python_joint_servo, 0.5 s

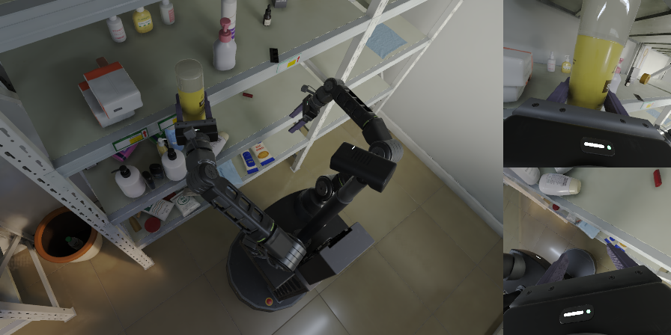R joints 16 -16 6 111 9 74 122, 397 -240 1190, 21 41 -89, 71 -69 -15, 88. L joints 28 -32 14 88 54 53 125, 442 234 1610, 91 -42 0, -42 -91 0, 65. Torso joints 594. Camera -88 498 2312, 32 -35 -88, -59 -80 10
right.servo_j([0.285, -0.288, 0.102, 1.936, 0.155, 1.300, 2.122])
right.gripper.move(0.088)
left.servo_j([0.484, -0.556, 0.243, 1.535, 0.935, 0.924, 2.179])
left.gripper.move(0.065)
torso.move(0.594)

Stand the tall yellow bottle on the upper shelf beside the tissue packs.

right.servo_j([0.285, -0.287, 0.102, 1.936, 0.156, 1.299, 2.121])
left.servo_j([0.820, -0.668, 0.470, 1.487, 0.800, 0.743, 2.453])
left.gripper.move(0.052)
